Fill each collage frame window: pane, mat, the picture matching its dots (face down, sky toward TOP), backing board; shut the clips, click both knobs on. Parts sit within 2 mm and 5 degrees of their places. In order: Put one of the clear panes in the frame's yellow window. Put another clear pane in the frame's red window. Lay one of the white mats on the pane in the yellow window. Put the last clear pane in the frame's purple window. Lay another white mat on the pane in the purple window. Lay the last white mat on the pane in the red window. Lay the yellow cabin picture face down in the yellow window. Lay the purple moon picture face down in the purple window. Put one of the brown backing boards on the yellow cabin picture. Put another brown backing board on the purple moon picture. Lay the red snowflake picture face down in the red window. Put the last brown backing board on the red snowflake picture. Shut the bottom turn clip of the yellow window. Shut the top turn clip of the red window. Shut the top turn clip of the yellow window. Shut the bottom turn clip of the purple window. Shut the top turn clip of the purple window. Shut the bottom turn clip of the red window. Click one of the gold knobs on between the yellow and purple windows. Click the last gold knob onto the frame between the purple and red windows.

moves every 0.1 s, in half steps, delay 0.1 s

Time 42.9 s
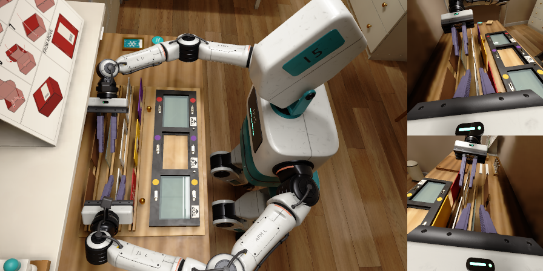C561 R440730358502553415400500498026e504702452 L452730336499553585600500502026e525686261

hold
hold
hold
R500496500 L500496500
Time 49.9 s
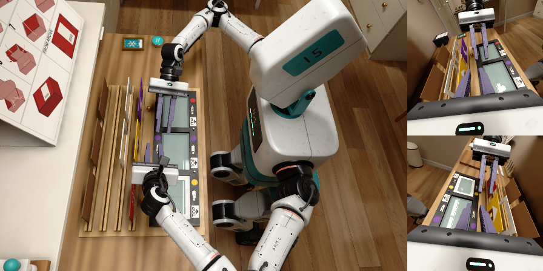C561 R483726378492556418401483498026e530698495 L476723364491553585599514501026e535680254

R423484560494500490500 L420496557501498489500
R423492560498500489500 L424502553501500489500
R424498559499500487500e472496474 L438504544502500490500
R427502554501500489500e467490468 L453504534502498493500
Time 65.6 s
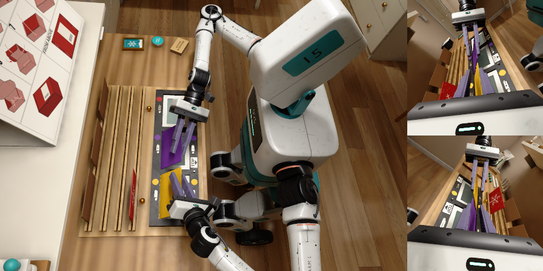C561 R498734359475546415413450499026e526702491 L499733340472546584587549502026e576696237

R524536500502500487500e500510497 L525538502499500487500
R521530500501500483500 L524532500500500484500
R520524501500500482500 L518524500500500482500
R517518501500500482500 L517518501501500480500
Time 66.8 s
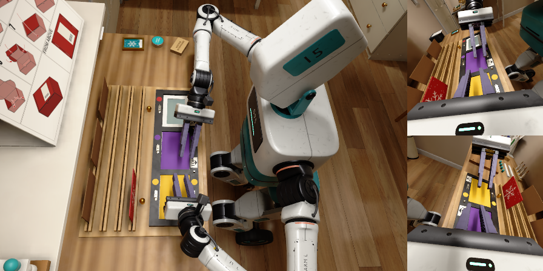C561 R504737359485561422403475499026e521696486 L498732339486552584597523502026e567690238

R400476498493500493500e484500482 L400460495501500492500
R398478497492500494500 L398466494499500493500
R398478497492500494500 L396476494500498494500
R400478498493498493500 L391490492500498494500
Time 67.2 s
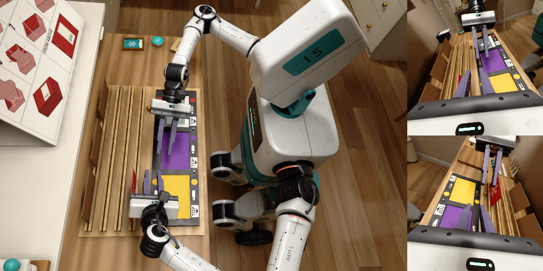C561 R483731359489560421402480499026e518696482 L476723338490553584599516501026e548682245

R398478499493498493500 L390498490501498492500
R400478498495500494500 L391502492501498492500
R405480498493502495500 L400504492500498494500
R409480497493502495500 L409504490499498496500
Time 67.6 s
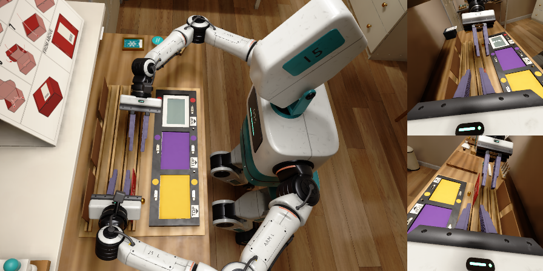C561 R462726358494557418401486498026e512700472 L453722337494553585600510501026e529682258

R411484499495502494500 L420504491499498496500
R411486499498500494500 L432504493
R416492499498500494500 L447502494499498499500
R429498498499502496500 L462502496499498499500
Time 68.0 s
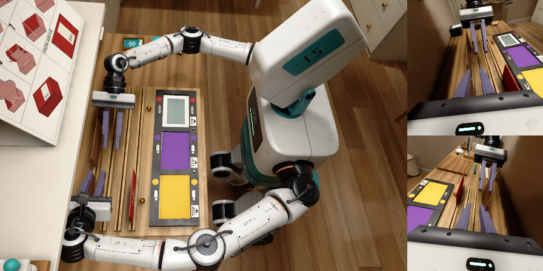C561 R442723358497554416400491498026e505700457 L436723336496553585600506501026e513686277

R445502501500504497500 L477502499
R463502501500504497500 L490500498500498500500
R477502501 L497498497
hold
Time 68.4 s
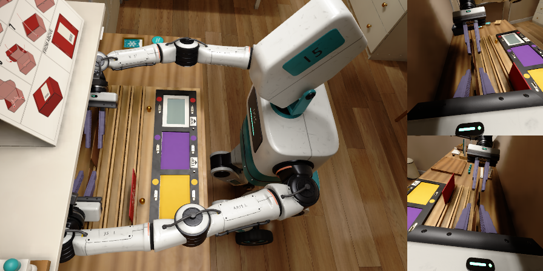C561 R431723358499553415400495498026e502696440 L430723336496553585600505501026e507690291

hold
hold
R499500501500500500500
R500500500
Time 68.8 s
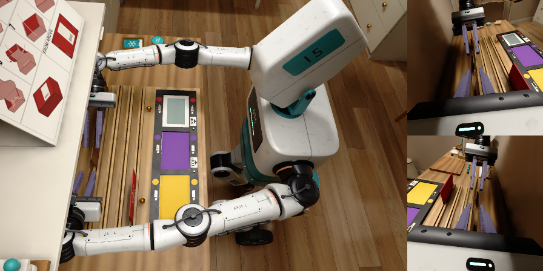C561 R430723358498553415400495499026e502695438 L430723336496553585600505502026e507690291

L499500499
hold
hold
hold
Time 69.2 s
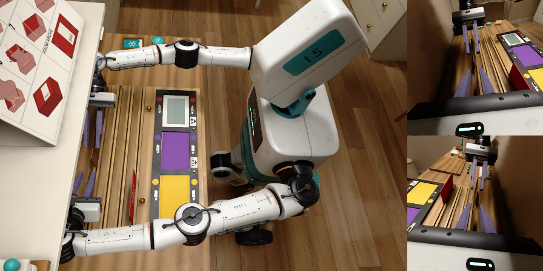C561 R430723358498553415400495499026e502695438 L430723335496553585600505502026e507690292

R500516500 L500516500
R501532499 L500530500
R501536499 L500536500
R501530499 L501532499
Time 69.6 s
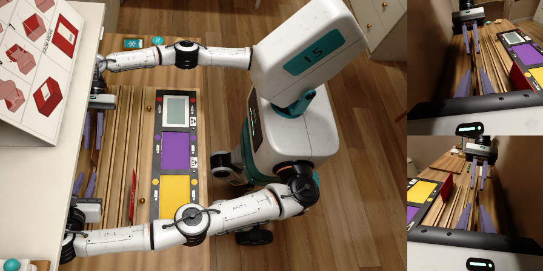C561 R430726358498553415400495499026e502697438 L430726336496553585600505502026e507691291

R501518501500498500500 L501518499500498500500
R500506500 L499506499
hold
R500500500501500501474 L500500500500500500474
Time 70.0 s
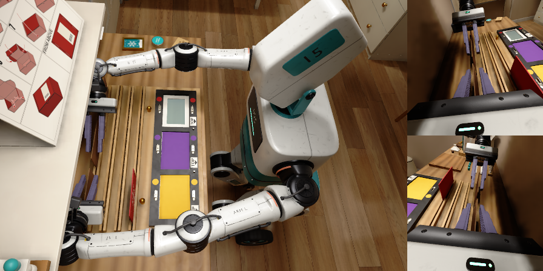C561 R430730358499553415400495498026e502699438 L430730335495553585600505502026e508693288

hold
hold
hold
hold
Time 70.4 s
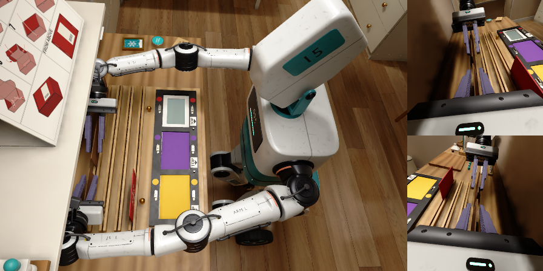C561 R430730358499553415400494498026e502699438 L430730335495553585600505502013e508693288

hold
hold
hold
R500496500 L500496500
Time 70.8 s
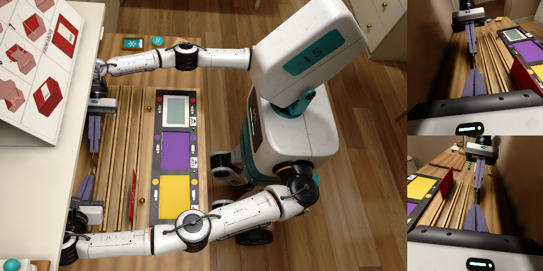C561 R430730358499553415400494498002e502699438 L430730335495553585600505502002e508693288

R500476500 L500478500
R503458500 L503458500
R511460501500500506500 L511458501500500506500
R520474501499500511500 L520472498499500511500e539462426
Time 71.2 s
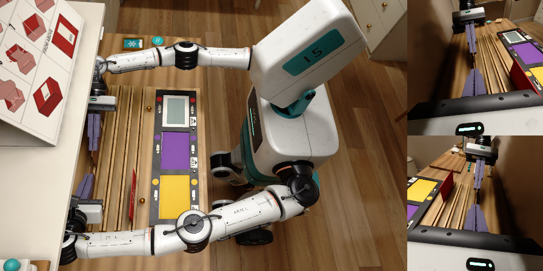C561 R430726357499553415400494498002e502697439 L431726335495553585600505502002e509690287

R525478502498500513500 L526480499500500516500
R533482501499500517500 L533482501500500518500
R544490501500500521500e521504581 L544486501500500524500
R558494502500500527500 L556484503500502527500
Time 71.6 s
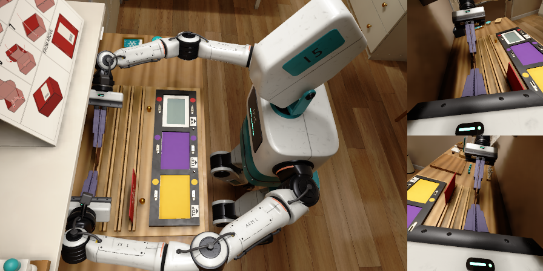C561 R435721358493553415401484498002e504699452 L436721335489552584599516503002e518683271

R579496502500498524500 L572468503498502528500
R598502499502498517500 L583448504498502528500
R608504498502500514500 L590440506498502525500
R609504500503500513500 L592444507500502521500e587492450
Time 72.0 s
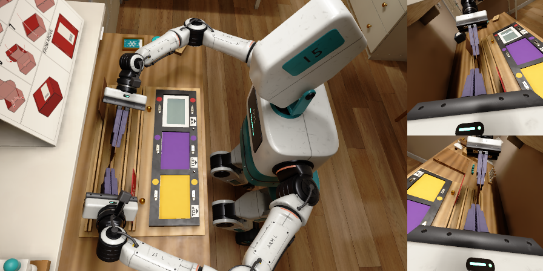C561 R451720358483551416406467499002e511699471 L450714335477550584593537503002e536681253

R608506501505498512500 L597456510499502517500e583498458
R606504499505498512500 L601472512498502510500e580508464
R603504499504500510500 L603498513496500504500
R599506500504500510500 L598522515494500500500
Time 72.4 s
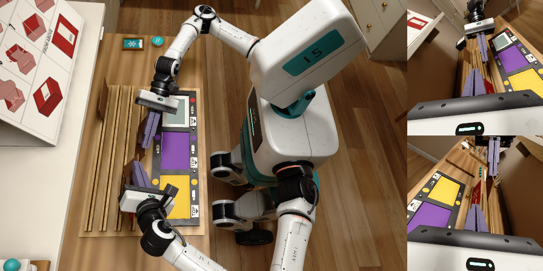C561 R474721358477551417410457499002e519694483 L471704337470547583587550503002e555680243

R581504501502500509500 L584550514496500498500
R561502499502500506500 L567570513496500498500
R540502500501500504500 L550566509
R524502500e503494500 L538552507497500500500
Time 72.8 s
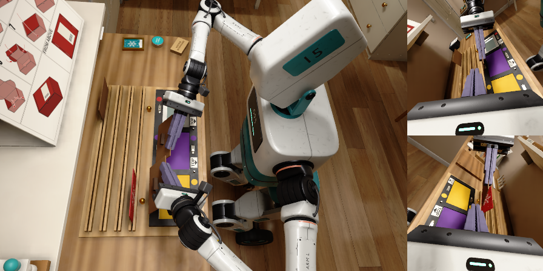C561 R492722358473551418413451499002e523692487 L489713340469549581586550502002e568688238

R513502499 L524536503497500500500
L515522502
L508510501499500499500
L503504500
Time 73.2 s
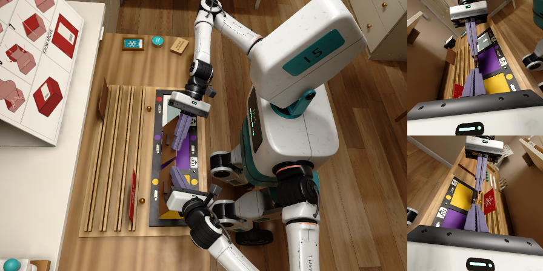C561 R495722358472551418413450499002e523691488 L495722341469550581587550502002e573692237

hold
hold
R506518500501500501500 L506516500
R511534501 L511532501
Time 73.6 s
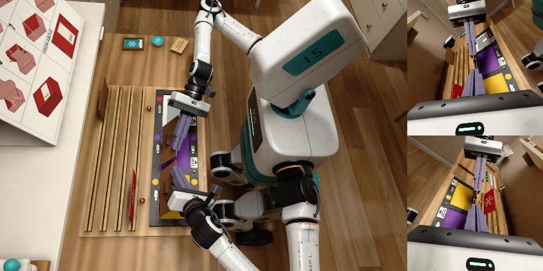C561 R495722358472551418413450499002e523691488 L496722341469551580587550502002e573692237

R511534501 L510534499
R508526501 L507526499
R501514499500498500500 L503514503
R495506497 L497506503500502500500
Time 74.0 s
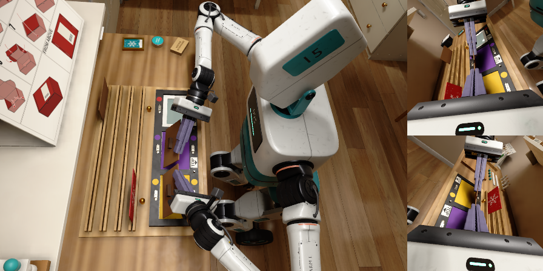C561 R498729358472551419413450498002e523695488 L498729341469551580587550502002e575694237

R493502501494496500500 L493502498506504500500
R493502507490494501500 L492502494510504499500
R491500508492496499500 L493500493508504501500
R493500504496498498524 L493500495503502500524
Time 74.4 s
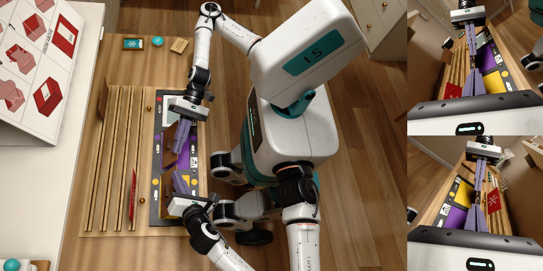C561 R496730359475547415414450498002e525697490 L496730340472547584587549502002e574694237

R496500501 L495500497
R499500501 L499500499500500500500
hold
hold
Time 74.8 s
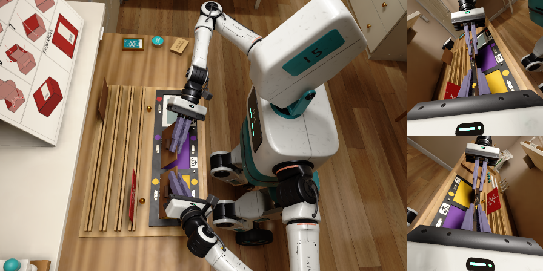C561 R495730359475546415413450498021e525697491 L496730340472546584587550502024e574694237

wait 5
L501500501
hold
hold
hold
R513514499 L511512501
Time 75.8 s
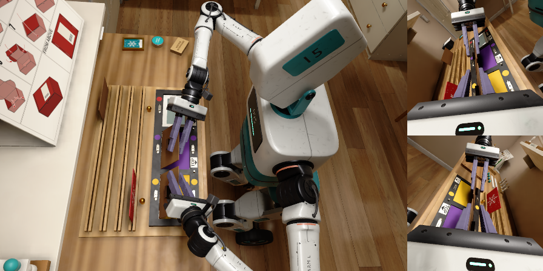C561 R495730359475546415413450498026e525697491 L496730340472546584587550502026e574694237

R525528502 L525526502
R528534502500500497500 L530536500500500497500
R527538500499500493500 L527540500501500492500
R524538500499500487500e504520502 L524538500501500489500
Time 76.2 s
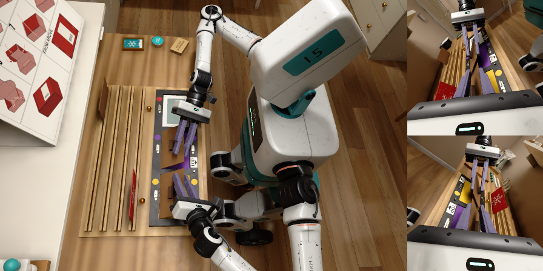C561 R500735359476547415413451498026e526701491 L501735340473547584588548502026e577696237

R523534501500500484500e501506499 L521534500500500484500
R520528501501500483500 L518528500500500482500
R517522501501500483500 L517522501500500482500
R514514501501500483500 L514514501501500483500
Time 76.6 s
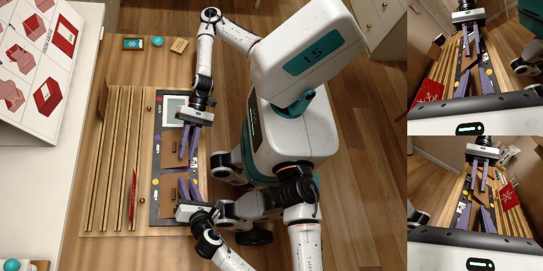C561 R505742359482549415408462498026e527704491 L505742340478549584593537502026e578697237

R511506501503500482500 L510504499501500483500
R510492499507502486500 L510486499499500487500
R507478496513504491500 L508466501501500492500
R499464490517504495500 L506454500500500494500
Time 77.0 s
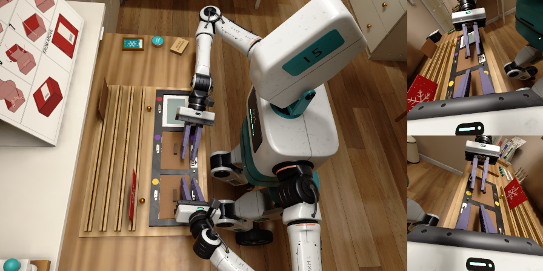C561 R507742359486554417404473498026e526702491 L508741340484551584596527502026e577696237

R483458481519504497500 L500452500
R460460458510504496500 L499462501
R442466437499500493500 L500474500
R434470428492498491500
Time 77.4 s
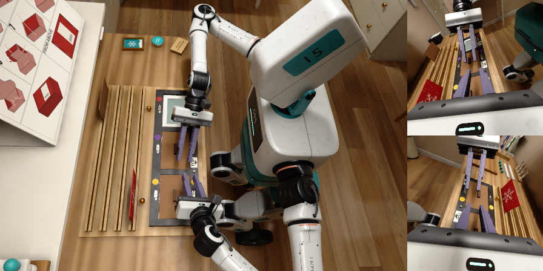C561 R502734352486562423403476498026e517693482 L508732340484552584597525502026e578696237

R432468426491498492500e463496434 L500496500
R432470426491500492500
R431470428491500492500
R431470428489500491500
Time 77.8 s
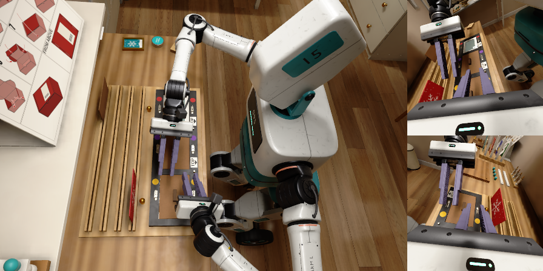C561 R487727336492558419401483498026e509693467 L508731340484551584597525502026e578696237

R431474428491500490500
R432482429494500490500
R435490432495500488500
R445498444498502489500
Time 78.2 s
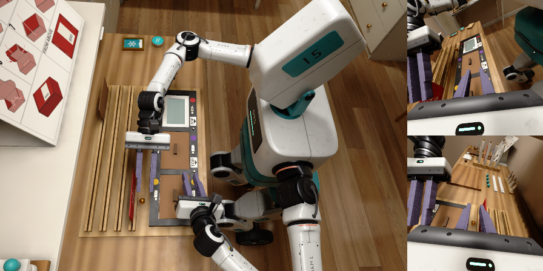C561 R472722321498554416400492497026e503697449 L508731340484551584597525502026e578696237

R459504459499502490500
R471504473499502493500
R480504483
R491502492
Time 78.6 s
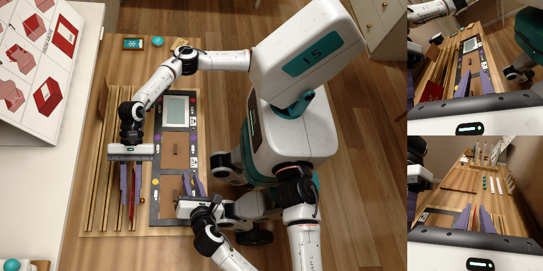C561 R464723312502553415400500498026e502699433 L508731340484551584597525502026e578696237

hold
R499500501500500500500
hold
hold
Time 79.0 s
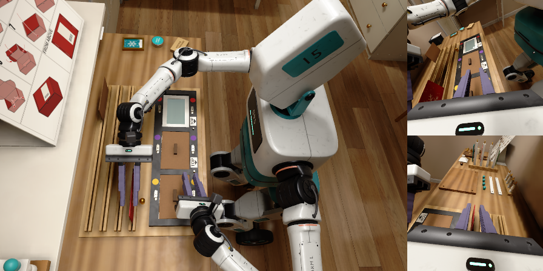C561 R464723312502553415400500498026e502699432 L508731340485551584597525502026e578696237

R501516499
R500532497499502499500
R499536499
R500532500
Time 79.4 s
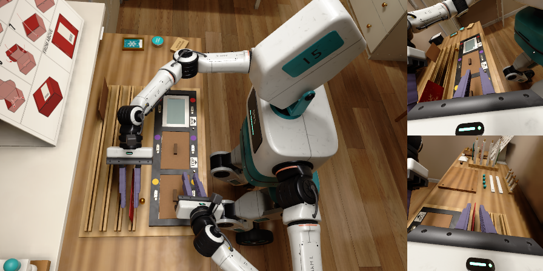C561 R464727312501553415400500498026e502701432 L508731340485551584597525502026e578696237

R501520501
hold
hold
R500500500500500500474
hold
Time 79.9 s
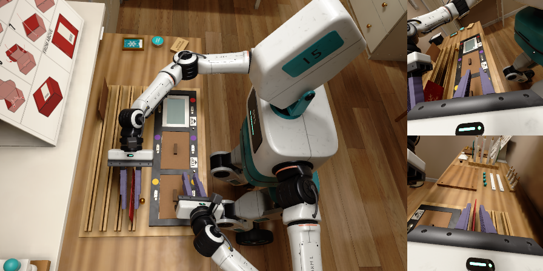C561 R464730312501553415400500499026e502704432 L508731340484551584597525502026e578696237

hold
hold
R500496500
R500476500
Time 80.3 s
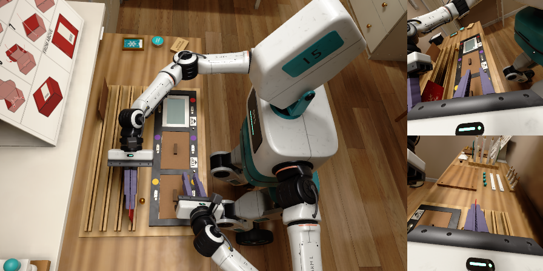C561 R464730312501553415400500499002e502704432 L508731340484551584597525502026e578696237

R503456500501500501500
R518452500501500510500
R537462499499500520500
R552476507500500530500
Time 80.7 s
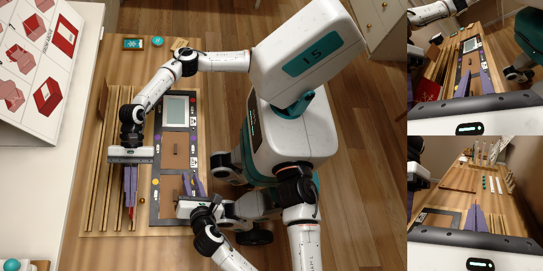C561 R465723312500553415400497499002e502699434 L508731340485551584597525502026e578696237

R560486519499500533500
R551494551500498527500
R537500584502498517500e517476595
R528504604501500510500 L499500501
